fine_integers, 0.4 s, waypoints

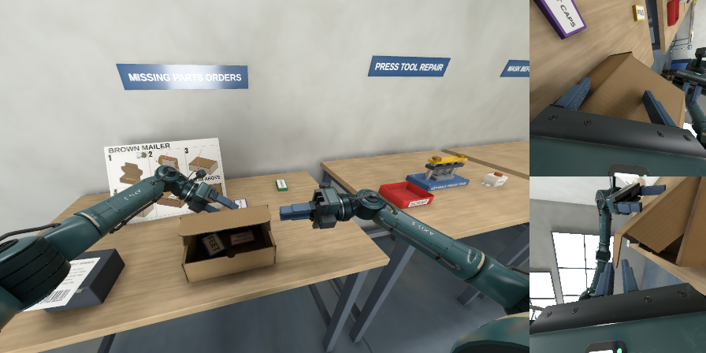R 435 -150 198, 16 98 -8, 29 -12 -95, 15. L 584 -11 111, -16 -78 -60, -57 -42 70, 93. Base. Camera 118 -21 490, 85 -21 -48, -24 -97 0
43501,-14963,19769,-16544,-1234,-3621,1456,58366,-1073,11056,20883,-7616,1566,9291,0,0,0

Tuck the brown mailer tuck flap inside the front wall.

42633,-14858,22106,-18170,-3406,-5067,46,58350,-1092,11023,20888,-7619,1546,9290,4,1,0
